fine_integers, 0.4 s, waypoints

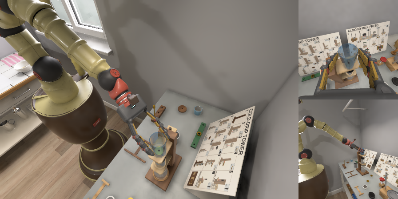R 697 -71 348, 78 -25 -58, -31 -95 -1, 70. Base. Camera 827 -278 838, -39 56 -74, 87 49 -8
69674,-7133,34806,26392,-4221,13696,7046,0,0,0

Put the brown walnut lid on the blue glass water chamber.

65302,-4060,37106,26446,-4097,13695,8243,-10,3,0
